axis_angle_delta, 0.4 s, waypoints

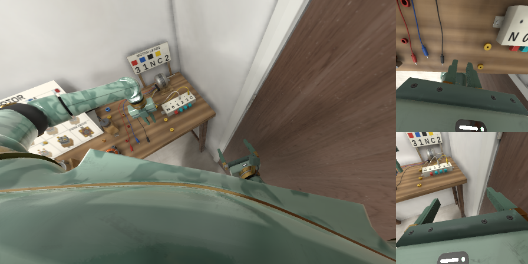R 311 -98 131, 84 42 -34, 49 -86 15, 110. L 387 317 89, -10 -13 -99, 58 -81 5, 22. Base. Camera 92 12 674, 43 9 -90, 19 -98 0

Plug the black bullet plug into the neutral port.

right position: 0.0 0.0 0.0
left position: -4.9 3.1 -2.7; rotation: -0.46 0.87 0.18 15.1
base: 0.0 0.0 0.0
